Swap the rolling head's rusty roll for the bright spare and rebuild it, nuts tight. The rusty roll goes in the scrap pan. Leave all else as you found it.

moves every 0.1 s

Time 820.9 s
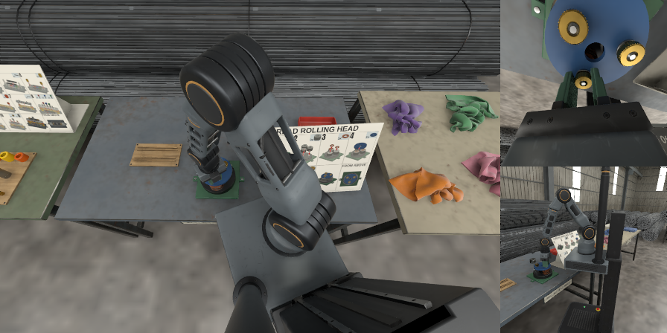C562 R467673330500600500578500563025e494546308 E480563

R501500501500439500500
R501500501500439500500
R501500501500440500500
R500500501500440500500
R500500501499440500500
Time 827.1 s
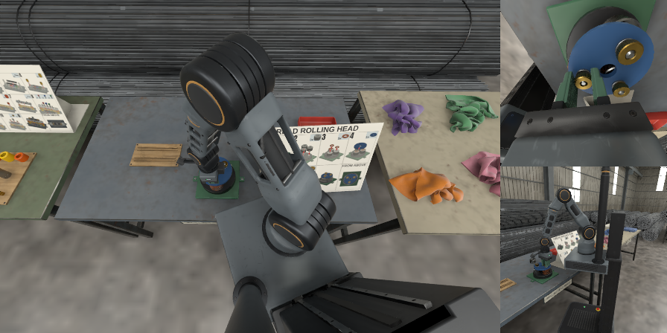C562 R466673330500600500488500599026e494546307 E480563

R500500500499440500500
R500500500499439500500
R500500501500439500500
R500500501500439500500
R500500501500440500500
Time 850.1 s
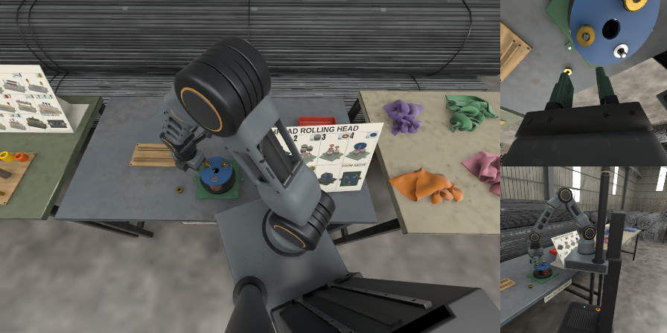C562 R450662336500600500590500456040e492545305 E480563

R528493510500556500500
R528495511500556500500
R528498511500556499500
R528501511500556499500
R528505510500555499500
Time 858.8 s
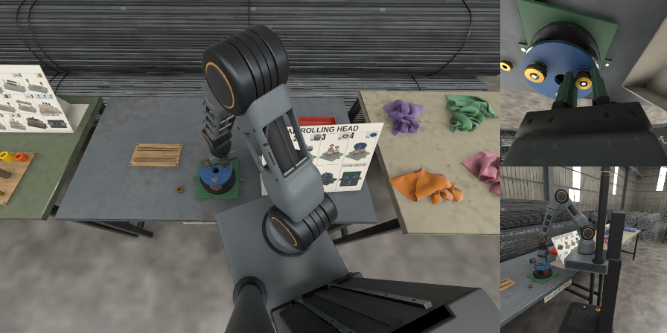C562 R475673345500600500593500537026e499547315 E480563

R500500500500440500500
R500500500500439501500
R500500500500439501500
R500500500500440500500
R500500500500439500500
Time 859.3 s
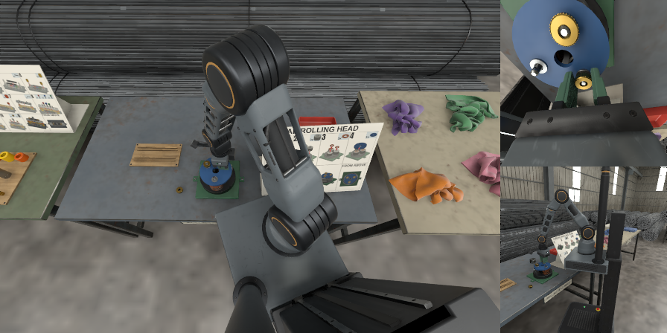C562 R475673345500600500497500600026e499547315 E480563

R500500500500439500500
R500500500500440500500
R500500500500440500500
R500500500500440500500
R500500500500439500500
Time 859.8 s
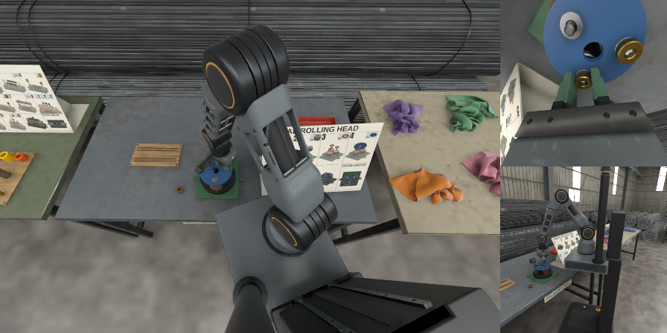C562 R475673345500600500414500551026e499547315 E480563

R500500500500439501500
R500500500500440501500
R500500500500444500510
R500500500500464500508
R500500500500487501500
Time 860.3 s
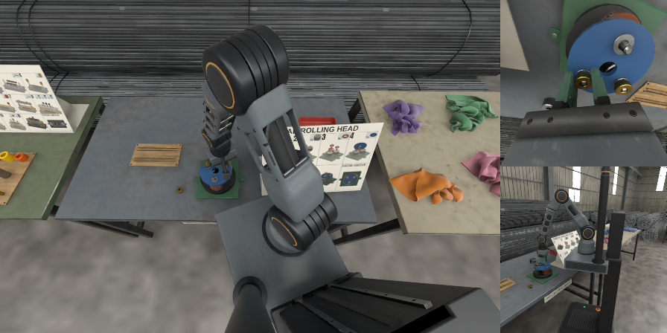C562 R475673345500600500410500456026e499547315 E480563

hold
hold
hold
hold
hold
R500500500500525500500
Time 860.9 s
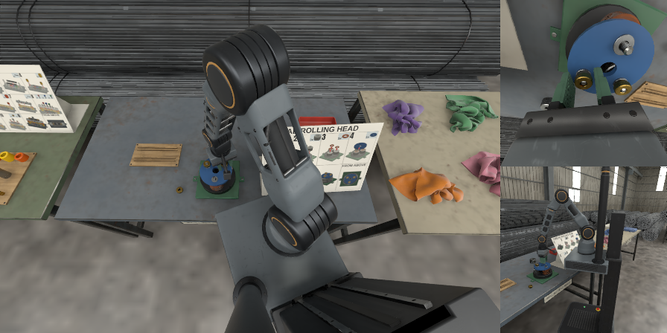C562 R475673345499600500409499459034e499547315 E480563

R500500500500550499500
R500500500500560499500
R500500500500560500500
R500500500500561500500
R500500500500561500500
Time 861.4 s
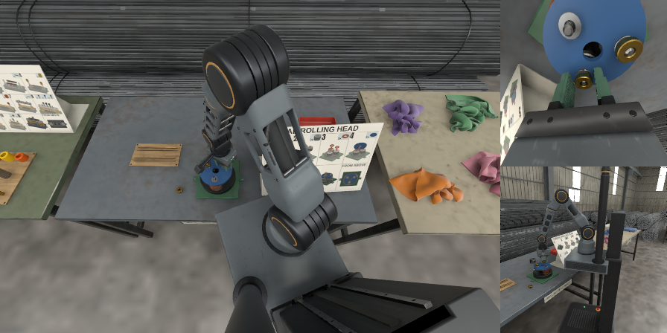C562 R475673345500600500422500563034e499547315 E480563

R500500500500561500500
R500500500500560500500
R500500500500560500500
R500500500500560500500
R500500500500561500500
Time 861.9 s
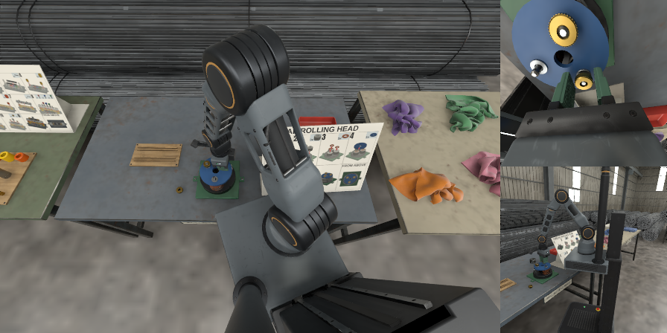C562 R475673345500600500511500599034e499547315 E480563

R500500500500561500500
R500500500499561500500
R500500500499561500500
R500500501500560500500
R500500500500560500500
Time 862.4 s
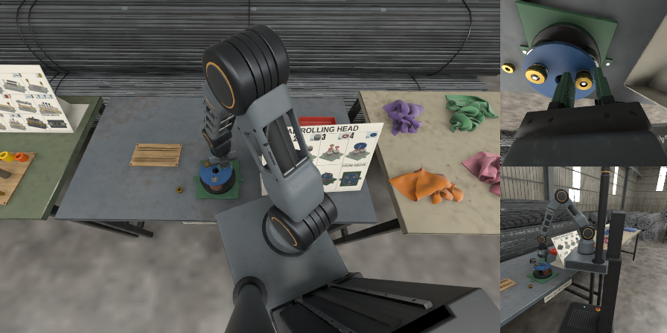C562 R475673345500600500597500523034e499547315 E480563

R500500500500560500500
R500500500500560499500
R500500500500561500500
R500500500500561500500
R500500500500561500500
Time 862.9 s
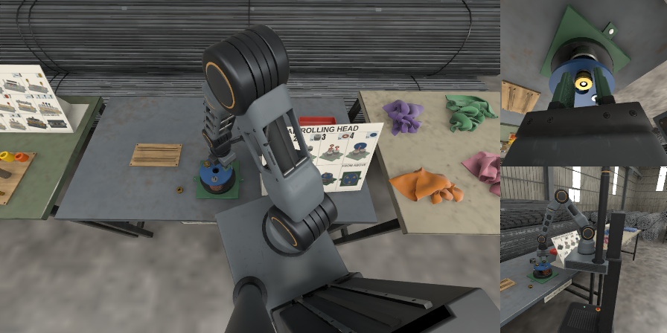C562 R475673345500600500562500422034e499547315 E480563

R500500500500556500466
R500500500500535500500
R500499500500513500500
hold
hold
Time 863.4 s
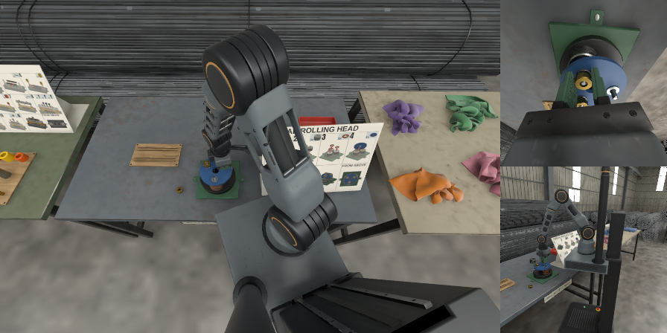C562 R475673345500600500524500403026e499547315 E480563

hold
R500500500500495500500
R500500500500475500500
R500500500500453500500
R500500500500442500500
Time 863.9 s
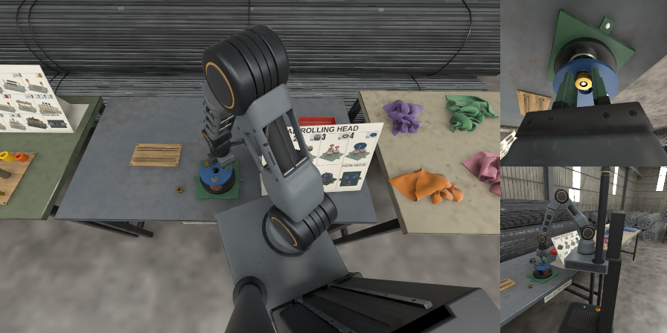C562 R475673345500600500566500424025e499547315 E480563

R500500500500440500500
R500500500500439500500
R500500500500439500500
R500500500500439500500
R500500500500440501500
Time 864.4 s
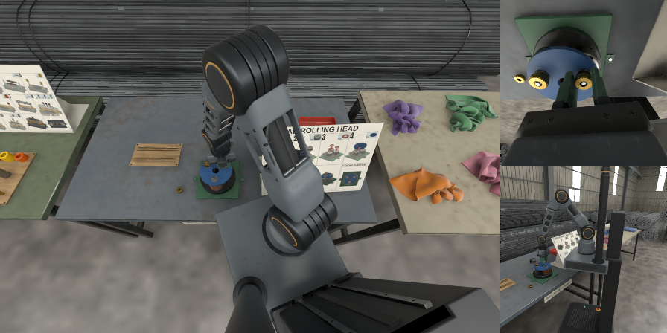C562 R475673345500600500597500526025e499547315 E480563

R500500500500439501500
R500500500500440500500
R500500500500440500500
R500500500500440500500
R500500500500439500500
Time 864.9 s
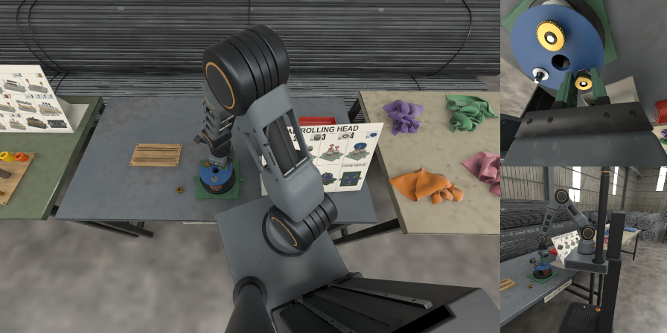C562 R475673345500600500520500598025e499547315 E480563

R500500500500439500500
R500500500500439500500
R500500500500439500500
R500500500500440500500
R500500500500440500500
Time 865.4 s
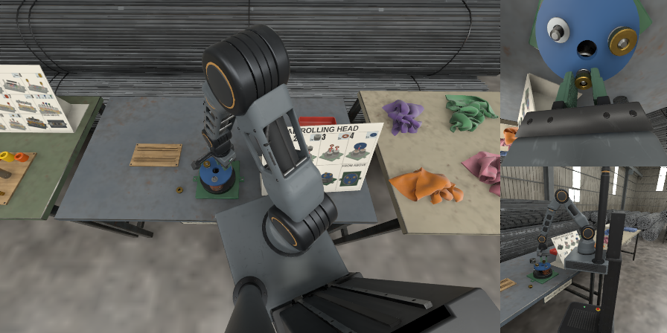C562 R475673345500600500420500560025e499547315 E480563

R500500500500439500500
R500500500500440500500
R500500500500439500500
R500500500500443500510
R500500500500465500509
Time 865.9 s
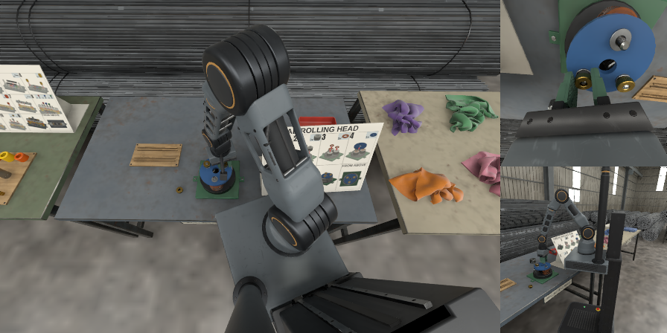C562 R475673345500600500408500460025e499547315 E480563

R500500500500487500500
hold
hold
hold
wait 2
R500499500499525500500
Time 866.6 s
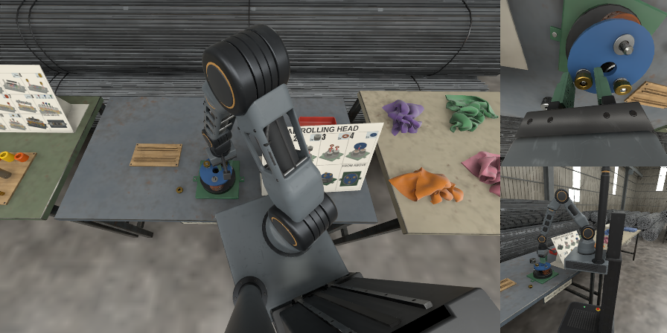C562 R475673345500600500410500456034e499547315 E480563

R500499500499549500500
R500500500500560500500
R500500500500561499500
R500500500500561499500
R500500500500560500500
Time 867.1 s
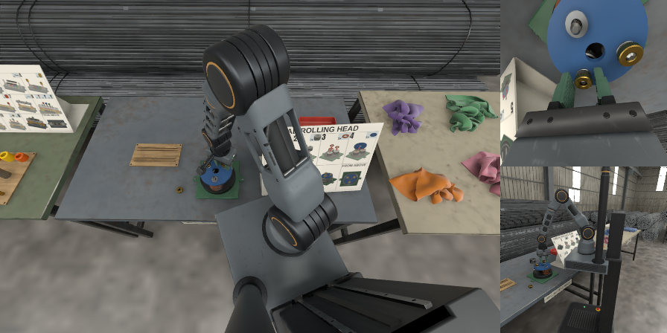C562 R475673345500600500416500554034e499547315 E480563

R500500500500560500500
R500500500500561500500
R500500500500561499500
R500500500500561499500
R500500500500560500500
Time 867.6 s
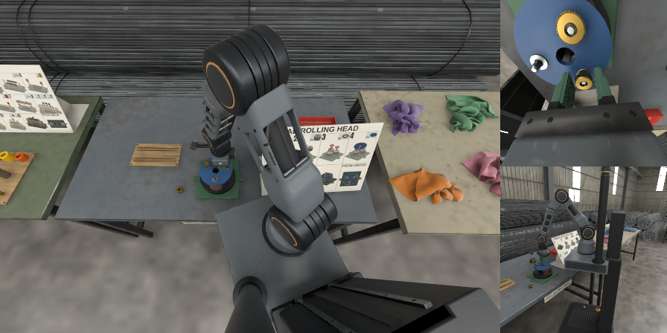C562 R475673345500600500511500599034e499547315 E480563

R500500500500560500500
R500500500500561500500
R500500500500561500500
R500500500500560500500
R500500501500560500500
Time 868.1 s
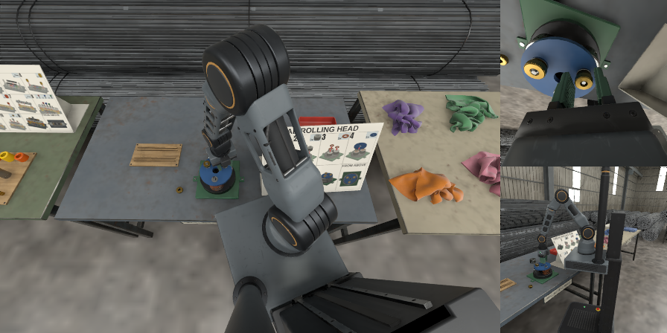C562 R475673345500600500594500534034e499547315 E480563

R500500501500561500500
R500500500500561500500
R500500500500561500500
R500500500500560500500
R500500500500560500500
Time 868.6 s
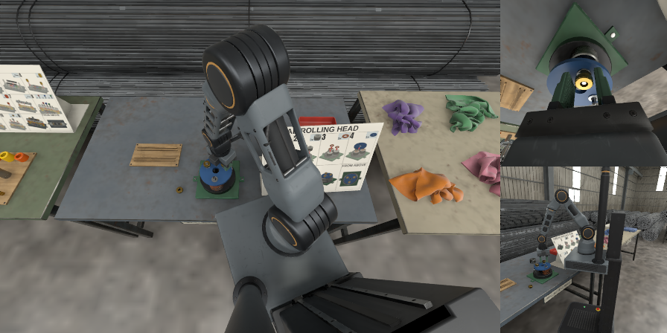C562 R475673345500600500571500430034e499547315 E480563

R500500500500556500466
R500499500500536500500
hold
R500500500500502500500
hold
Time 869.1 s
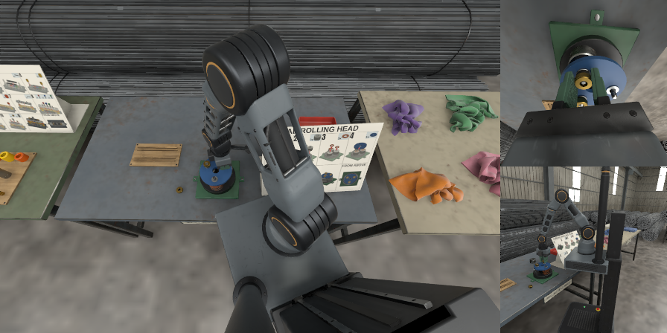C562 R475673345500600500525500403025e499547315 E480563

hold
R500500500500496500500
R500500500500475500500
R500500500500453500500
R500500500500442500500
